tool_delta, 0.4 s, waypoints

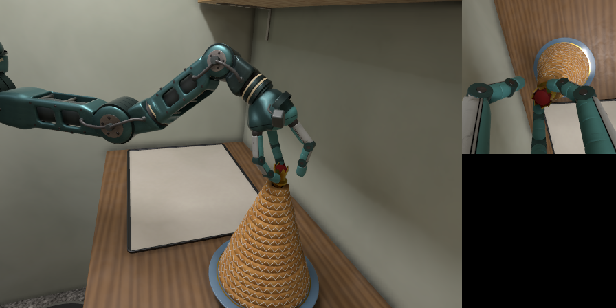R 124 263 488, 33 93 -18, -82 38 43, 34, tips 0 -33 152, 19 11 154, -18 11 154. Base. Camera 583, 3 43 90, 100 -7 0

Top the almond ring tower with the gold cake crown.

R500502506500500500486t500499500i496497498m504497498 B500500500
